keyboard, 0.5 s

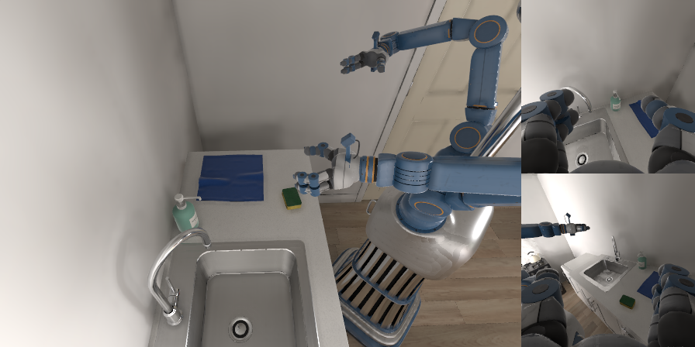R 368 504 980, -66 7 -75, -70 28 65, 115, tips 0 -72 116, 15 70 117, -15 70 117. L 109 483 465, -93 21 29, 30 0 96, 80, tips 0 52 116, 15 -50 117, -15 -50 117. Camera 1919, 0 74 67, 100 0 0

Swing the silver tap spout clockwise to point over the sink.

L> a69 f39 s5 i3 q18 l9 x20 thumb 0 -6 0 index 0 5 0 middle 0 5 0
